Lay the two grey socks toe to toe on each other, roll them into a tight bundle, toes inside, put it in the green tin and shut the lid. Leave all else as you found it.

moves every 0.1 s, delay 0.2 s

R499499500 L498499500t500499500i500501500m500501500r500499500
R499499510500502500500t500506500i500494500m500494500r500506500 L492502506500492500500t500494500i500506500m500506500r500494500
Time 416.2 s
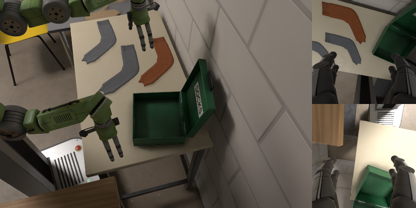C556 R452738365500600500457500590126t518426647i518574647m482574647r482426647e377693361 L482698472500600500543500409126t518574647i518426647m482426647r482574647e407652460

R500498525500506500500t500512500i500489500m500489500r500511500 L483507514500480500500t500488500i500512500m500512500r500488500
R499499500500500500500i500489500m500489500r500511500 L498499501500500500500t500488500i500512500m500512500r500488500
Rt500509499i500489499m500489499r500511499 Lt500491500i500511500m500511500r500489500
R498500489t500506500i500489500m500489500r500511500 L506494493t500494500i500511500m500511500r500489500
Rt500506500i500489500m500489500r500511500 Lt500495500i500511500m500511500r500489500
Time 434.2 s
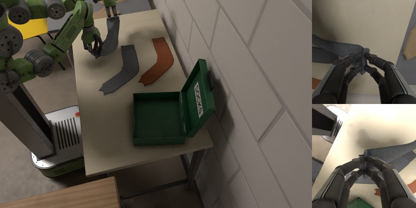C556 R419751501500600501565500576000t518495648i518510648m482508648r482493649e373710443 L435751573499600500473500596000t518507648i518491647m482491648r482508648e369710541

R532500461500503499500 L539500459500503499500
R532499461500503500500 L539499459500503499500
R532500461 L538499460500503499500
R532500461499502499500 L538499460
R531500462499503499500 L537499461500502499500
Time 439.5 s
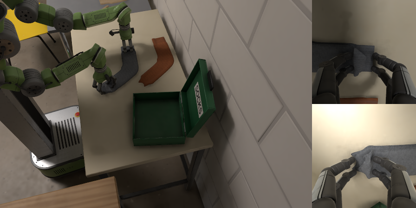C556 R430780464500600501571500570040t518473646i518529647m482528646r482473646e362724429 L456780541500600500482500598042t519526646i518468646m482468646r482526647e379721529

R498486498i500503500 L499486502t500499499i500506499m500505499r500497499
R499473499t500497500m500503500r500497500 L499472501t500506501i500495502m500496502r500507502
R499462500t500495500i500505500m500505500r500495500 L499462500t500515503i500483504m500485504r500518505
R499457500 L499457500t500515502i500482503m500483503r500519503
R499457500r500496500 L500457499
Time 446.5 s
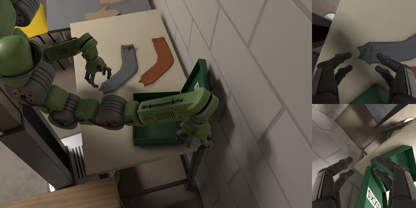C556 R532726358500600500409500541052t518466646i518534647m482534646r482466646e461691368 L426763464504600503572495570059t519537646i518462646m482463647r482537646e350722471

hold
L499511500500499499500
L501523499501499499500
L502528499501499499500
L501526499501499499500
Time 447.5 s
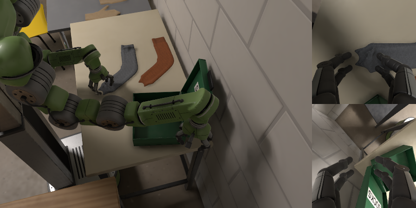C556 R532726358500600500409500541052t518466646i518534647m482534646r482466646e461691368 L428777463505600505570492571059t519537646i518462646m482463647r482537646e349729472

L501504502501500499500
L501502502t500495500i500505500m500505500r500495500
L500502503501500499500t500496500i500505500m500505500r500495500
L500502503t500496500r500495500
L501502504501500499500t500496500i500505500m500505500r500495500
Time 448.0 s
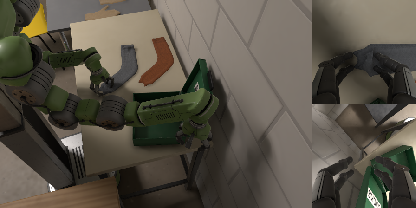C556 R532726358500600500409500541052t518466646i518534647m482534646r482466646e461691368 L428780464506600506570492571049t519532646i518467646m482467646r482532647e349730472

L501502504t500496500m500505500r500495500
L501502504502500498500t500496500i500504500r500495500
Lt500496500i500504500m500504500r500495500
L500502503502500498500t500496500m500504500r500495500
L501502503502500498500t500496500i500504500m500504500r500495500
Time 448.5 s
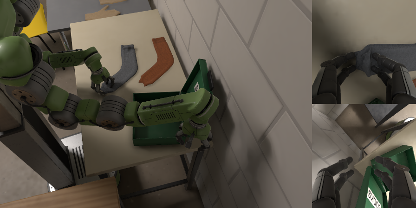C556 R532726358500600500409500541052t518466646i518534647m482534646r482466646e461691368 L429780465508599507570489571039t519526646i518471646m482472646r482526647e349730472

L501502504502500498500t500496500i500504501m500504500r500495500
L501502504502500498500t500496500m500504500r500495500
L501502503503500498500t500496501i500503501m500504501r500495500
L501502503503500497500t500496501i500503501m500504501r500495500
L501502503503500497500t500495500i500504501m500504501r500495500
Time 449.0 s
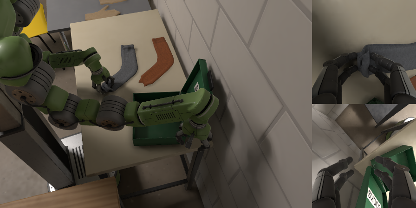C556 R532726358500600500409500541052t518466646i518534647m482534646r482466646e461691368 L430780466510599510569486571028t519520646i518476646m482478646r482519647e349730472

L500502504504500496500t500494500i500504501m500504500r500495500
L500502503505500496500t500494500i500504501m500505500r500495500
L500503503506500495500t500495500i500504500m500505500r500495500
L500502503506500494500t500494500i500504501r500495500
L500500503505500495500t500494500i500503501m500504501r500494500
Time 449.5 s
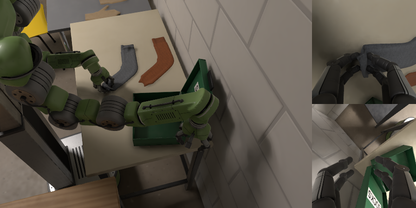C556 R532726358500600500409500541052t518466646i518534647m482534646r482466646e461691368 L431780467516597516568478570013t519512647i518483646m482484646r482513647e347730474

L501497504t500494500i500503501m500504501r500494500
L502492505498500502500t500494499i500504500m500505500r500494499
L504487506492500508500t500493499i500506500m500507499r500493499
L508483509485500514500i500507499m500508499r500492499
L511481512481500518500i500508499m500508499
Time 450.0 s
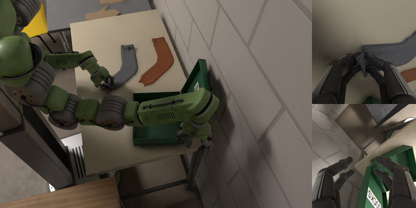C556 R532726358500600500409500541052t518466646i518534647m482534646r482466646e461691368 L433778469518597519568474569004t519505647i518486647m482487648r482508648e346730475

L514484515480500519500t500495498i500508497m500508497r500492497
L516489517480500519500t500490495i500515494m500515493r500486493
L517495518480500518500t500486493i500520491m500520490r500480490
L515502517482500517500t500486493i500521491m500522490r500480490
L513508516483500517500
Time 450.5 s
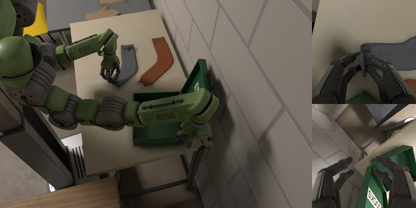C556 R532726358500600500409500541052t518466646i518534647m482534646r482466646e461691368 L439771475487598486568519570002t518504648i518486649m482487649r482506648e369724469

L511512514484500516500
L508513512485500515500m500521490
L504511508488500511500t500494496i500515493m500515493r500488493
L502507505492500507500t500512500i500498497m500497497r500508498
Lt500525500i500484498m500483498r500524499e512494506
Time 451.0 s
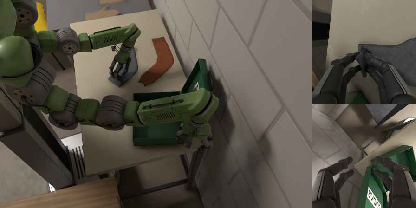C556 R532726358500600500409500541052t518466646i518534647m482534646r482466646e461691368 L445775481460582459557557559001t518503647i518486649m482487649r482506648e396712479

L498499501t500524500i500480499m500479499r500527500
L498498500t500521499m500480500r500524500
L499498500m500490499r500511499
L501497502i500497500m500497500
L503496504r500503500
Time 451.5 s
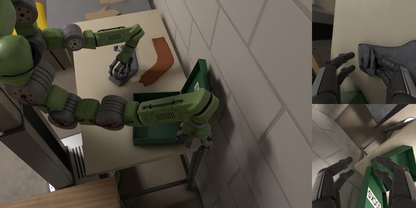C556 R532726358500600500409500541052t518466646i518534647m482534646r482466646e461691368 L446776482457579456555562556045t518530646i518469647m482468647r482531647e402709482

L504492506502500498500r500502500
L506488508504500496500r500500501
L504482507509500491500
L501479503514500486500i500499500m500499500r500500501
L496478497519500482500
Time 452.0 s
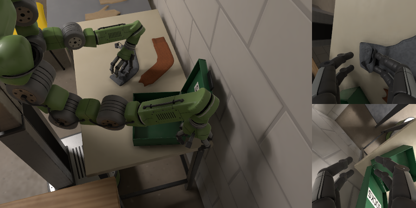C556 R532726358500600500409500541052t518466646i518534647m482534646r482466646e461691368 L448772485460582459557557559051t518534646i518467647m482467647r482534647e403707483

L491480492522501480500r500501500
L487483487523501478500
L485486485523500478500
L485488485522500479500
L486490487521500480500
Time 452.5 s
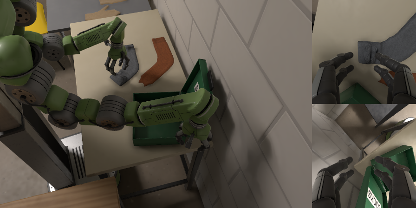C556 R532726358500600500409500541052t518466646i518534647m482534646r482466646e461690368 L446763482493599492570511571051t518534646i518466647m482466647r482534647e380713472

L489492490517500484500
L492494493511500489500
L495496496505500494500
hold
hold
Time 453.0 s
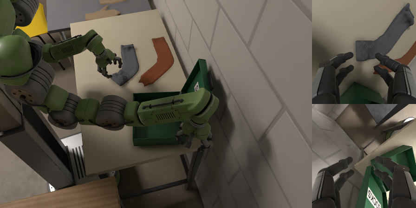C556 R532726358500600500409500541052t518466646i518534647m482534646r482466646e461690368 L441758478521596521567470568052t518534646i518466647m482466647r482534647e356721470

L499500500500500500500
hold
hold
L499512501502500498500t500496501i500504500m500505500r500495500
L500524502503500497500
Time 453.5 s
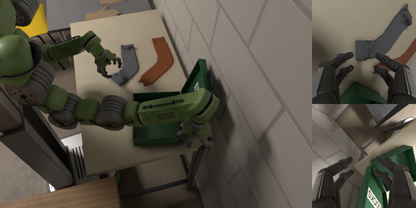C556 R532726358500600500409500541052t518466646i518534647m482534646r482466646e461691368 L441758477522595522566469568052t518534646i518466647m482466647r482534647e354721470

L500530502503500497500t500499500i500502499m500503499r500497499
L500528502503500497500t500495499i500509499m500509498r500491498
L499525501503500497500t500499500i500501500m500501500r500499500
L499522501
L500517502
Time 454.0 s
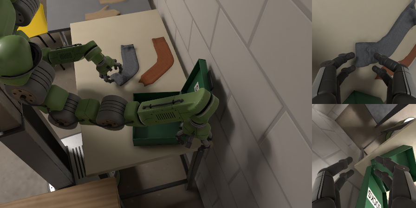C556 R532726358500600500409500541052t518466646i518534647m482534646r482466646e461691368 L442770478526593527565463566041t518529646i518472646m482473646r482528646e351725471

L500514502501500499500t500497500i500503500m500503500r500497500
L500509501502500498500t500494500i500505500m500505500r500495500
L500506501502501497500m500505500
L500502502503500496500t500495500i500505500m500505500r500495500
L500500502503500496500t500495500i500505500m500505500r500495500
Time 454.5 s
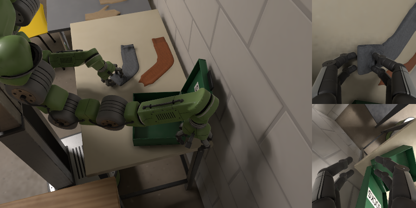C556 R532726358500600500409500541052t518466646i518534647m482534646r482466646e461691368 L442778479528592529564460565035t518525647i518474646m482475647r482526647e349727472

L500499501504500496500t500495500m500505500r500495500
L500500501504500496500t500495500i500505500m500505500r500495500
L500501501504500497500t500495500i500505500m500505500r500495500
L500501502503500497500t500495500m500505500r500495500
L500500502503500496500t500495500i500505500m500505500r500495500
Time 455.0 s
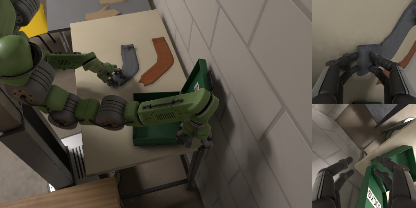C556 R532726358500600500409500541052t518466646i518534647m482534646r482466646e461691368 L443778479534588535561452563022t518518647i518481646m482481647r482519647e346728473

L500500502503500496500t500495500i500505500m500505500r500494500
L501497502501500499500t500495500m500506500r500494500
L502493504498500502500t500495500i500505500m500506500r500494500
L505487507492500507500t500495500i500505500m500506500r500494500
L507484509486499511500t500494500i500505500m500506500r500494500
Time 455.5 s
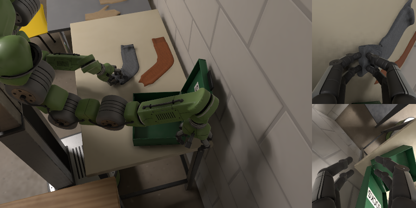C556 R532726358500600500409500541052t518466646i518534647m482534646r482466646e461691368 L444778480537585538559447561008t518511647i518487647m482488647r482512647e345728475

L510482511482499515500t500494500i500505500m500507499r500493499
L511484513480499518500t500493499i500507499m500508498r500492498
L512488514479500519500t500493499i500508499m500509498r500491498
L513492515479500519500t500495498i500508497m500508497r500492497
L512497515480500519500t500490496i500514494m500514494r500486494
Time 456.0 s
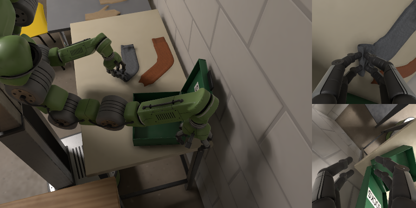C556 R532726358500600500409500541052t518466646i518534647m482534646r482466646e461691368 L448771485515598513567481572002t518506648i518488649m482490649r482509649e361726468

L512501515480499519500t500486493i500521490m500521490r500480490
L511507514479499519500t500485493i500522490m500523489r500479490
L511510514480499519500
L510513513481500518500
L508513511484500515500t500487493m500522489
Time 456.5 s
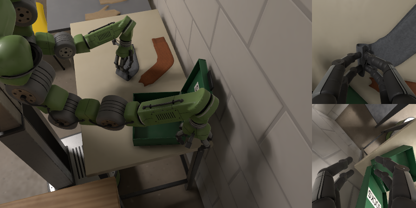C556 R532726358500600500409500541052t518466646i518534647m482534646r482466646e461691368 L454771491481595477565530570002t518505648i518487649m482490649r482508648e391716477

L505509508489500511500t500497496i500513493m500511493r500491494
L503505506494500507500t500516499i500494497m500491497r500511498
L501500503497500503500t500525500i500480498m500477498r500525499
L500498502t500528500i500475499m500474499r500528500
L500497501i500481500
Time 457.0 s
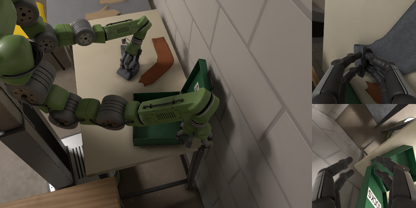C556 R532726358500600500409500541052t518466646i518534647m482534646r482466646e461691368 L458776495461582457555558561008t518511647i518487647m482488647r482511646e412708490

L500497502t500508499i500492499m500491499r500509499
L502496503i500498500m500498500r500502500
L504495505501500499500
L505491507503500497500
L505486508506500494500
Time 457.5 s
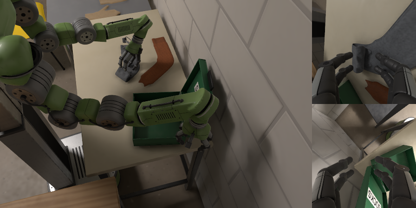C556 R532726358500600500409500541052t518466646i518534647m482534646r482466646e461691368 L459774496462582457555558561053t518534646i518466647m482465647r482535646e414706491

L502481505512500490500
L497478499517500486500t500499500i500502500m500502500r500498500
L491478491520500483500i500501500m500501500r500499500
L485481485520501481500
L480486479521501481500
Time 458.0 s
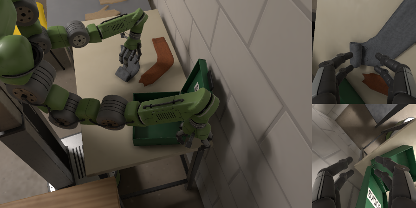C556 R532726358500600500409500541052t518466646i518534647m482534646r482466646e461690368 L461766499476594474563535570052t518534646i518466647m482466647r482534647e406707486

L477489475522501481500
L477491475521501481500
L478493478519501483500
L483495483514501487500
L488497489509501492500
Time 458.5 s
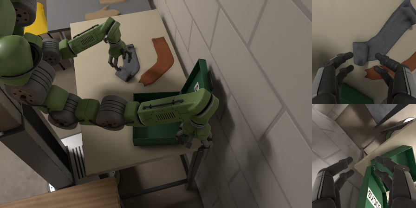C556 R532726358500600500409499541052t518466646i518534647m482534646r482466646e461690368 L452759489511599511567485573051t518534646i518466647m482466647r482534647e375719470

L494499495504500496500
hold
L499500500500500500500
hold
hold
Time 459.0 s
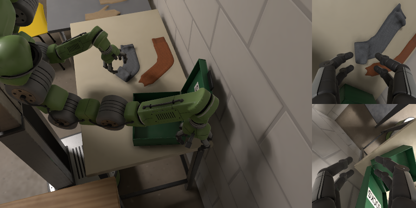C556 R532726358500600500409500541052t518466646i518534647m482534646r482466646e461691368 L448758485521595522565469570051t518534646i518466647m482466647r482534647e361723469

hold
L499512499503500497500t500497500i500503500m500504500r500497500
L501524497506499494500i500505499m500505499r500495499
L501529496507499493500t500499500i500502500m500502500r500498500
L501527497506499494500t500498500i500504499m500504499r500496499
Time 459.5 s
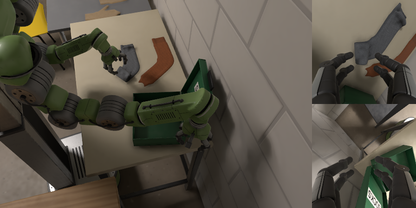C556 R532726358500600500409500541052t518466646i518534647m482534646r482466646e461691368 L448761485523594525564466569049t518532646i518467647m482467647r482533647e360724469

L500524499505499496500t500499500i500500501m500500501r500500501
L500521500503499497500m500500501r500499500
L500517501502500498500i500499500m500499500r500501500
L500514501t500498500i500503500m500503500r500497500
L500510501501500499500t500495500i500506499m500506499r500495500
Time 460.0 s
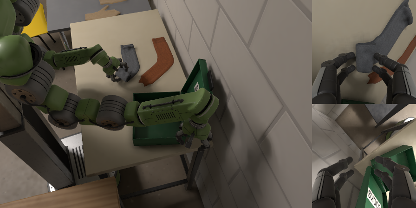C556 R532726358500600500409500541052t518466646i518534647m482534646r482466646e461691368 L449774484530589534560455567045t518530646i518470647m482470647r482530647e355729470

L500506502501500498500i500505500
L500503502502500498500t500495500i500505500m500505500r500495500
L500501502502500497500t500496500i500505500m500505500r500495500
L500500502502500497500t500496500i500505500r500495500
L500501502502500498500t500496500i500505500m500505500r500495500
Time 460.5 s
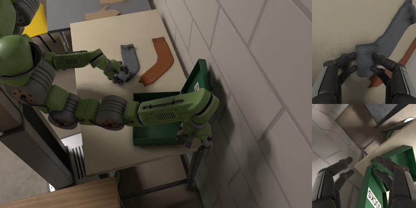C556 R532726358500600500409500541052t518466646i518534647m482534646r482466646e461691368 L450778484532588536559452565033t518525646i518475647m482476646r482525647e353730471

L500500502503500498500t500496500i500505500m500505500r500495500
L500501501503500498500t500496500i500505500m500505500r500495500
L500501502503500498500t500496500i500505500m500505500r500495500
L501500502502500497500t500496500i500505500m500505500r500495500
L501498503500500498500t500496500i500505500m500505500r500495500
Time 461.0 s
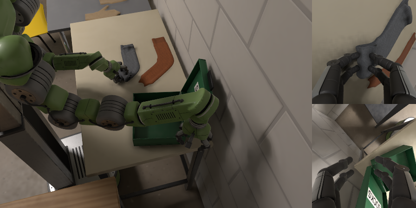C556 R532726358500600500409500541052t518466646i518534647m482534646r482466646e461691368 L451778485536585540557447563020t518519646i518483647m482482646r482518647e352730471

L500496503498499498500t500496500i500505500m500505500r500495500
L501490505493497498500t500495500i500505500m500505500r500494500
L501486507488496499500t500495500i500505500m500505500r500494500
L502483510484495501500t500495500i500506500m500506500r500494500
L503481513481493502500t500495500i500506499m500507499r500493499
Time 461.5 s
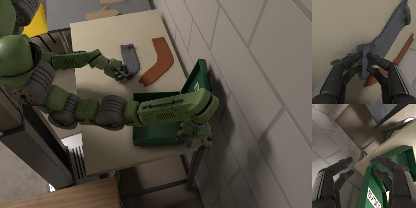C556 R532726358500600500409500541052t518466646i518534647m482534646r482466646e461691368 L452776487537585536553448567008t518513647i518489647m482488647r482512647e351730471

L505483516478491504500t500494500i500507499m500508499r500492499
L506486518476490506500t500493499i500508498m500509498r500491498
L508489521475490508500t500495498i500507497m500508497r500492497
L508493523474490509500t500491496i500515494m500515494r500486494
L508498524473489510500t500487493i500521490m500521490r500480490
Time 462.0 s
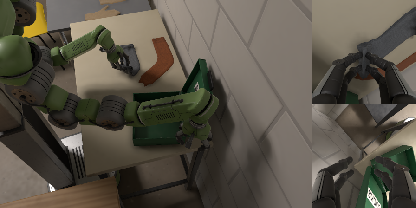C556 R532726358500600500409500541052t518466646i518534647m482534646r482466646e461691368 L454768493528596507544480587005t518510648i518489649m482489649r482510649e363729468

L508503523473489511500t500486494i500522490m500522490r500479490
L508508522474489513500
L507513522475489515500
L506516520477489516500
L506516517481490515500i500522490
